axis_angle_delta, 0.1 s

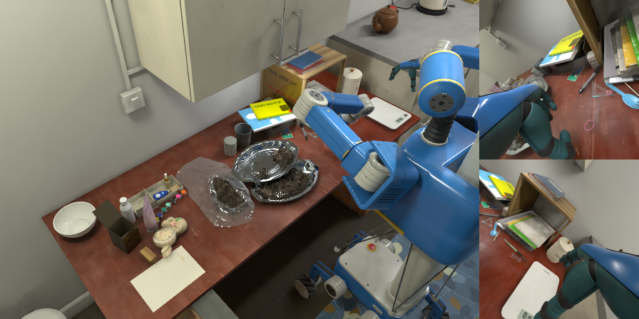R 430 -403 241, 0 0 -100, 100 0 0, 96, tips 15 -12 123, 21 106 124, 4 106 125. L 478 -28 73, 0 1 -100, -64 -77 -1, 29, tips 16 -17 107, 16 -77 107, 6 -44 74. Base. Camera -324 1025 1179, 58 -41 -70, -58 -81 0

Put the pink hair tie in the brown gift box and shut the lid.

right position: 0.0 0.1 0.1
left position: 0.0 -1.0 -0.8; rotation: -0.70 0.15 0.70 1.1; gripper: 2.9; thumb: 0.0 0.1 0.0; index: 0.0 0.0 0.0; middle: 0.0 0.0 0.0
base: 0.0 0.0 0.0
